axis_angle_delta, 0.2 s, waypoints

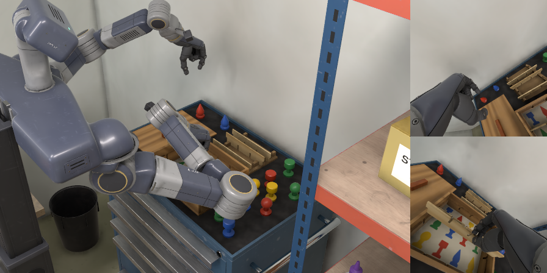R 431 -76 129, 3 0 -100, 100 0 3, 0, tips 15 39 125, 24 53 126, 6 53 126, -10 42 56, -22 42 51. L 579 106 298, 0 0 -100, -100 0 0, 24, tips 15 -20 124, 15 -74 125, 6 -43 74, -10 -40 66, -22 -39 60. Base. Camera -350 -1043 1090, 53 62 -58, 76 -65 0

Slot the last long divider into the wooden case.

right position: -0.5 0.0 -1.7; rotation: -0.05 1.00 -0.01 0.4; thumb: 0.2 1.5 -0.6; index: -0.2 -0.8 -0.3; middle: 0.0 -0.8 -0.4; ring: 0.0 0.0 0.0; little: 0.0 0.0 0.0
left position: 0.0 0.0 0.0; rotation: 0.05 -0.96 0.27 0.1; gripper: 2.4; thumb: 0.0 0.0 0.1; index: 0.0 0.0 0.0; middle: 0.0 0.0 -0.1; ring: 0.0 0.0 0.0; little: 0.1 0.0 0.0
base: 0.0 0.0 0.0
